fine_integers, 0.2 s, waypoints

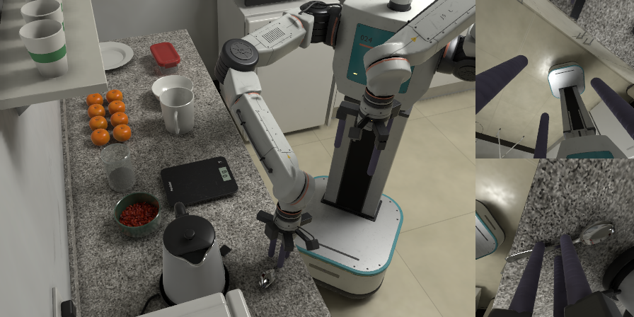R 720 -64 16, 17 -1 -98, 87 47 15, 32. L 523 57 291, 0 0 -100, 0 -100 0, 116. Camera 1377 140 1027, -65 -33 -69, -45 89 0
71960,-6420,1558,15427,25579,1265,3173,52278,5700,29054,-31403,-12,26,11600

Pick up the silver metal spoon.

71934,-6414,1434,15323,25660,1269,0,52303,5704,29037,-31407,-13,13,11600
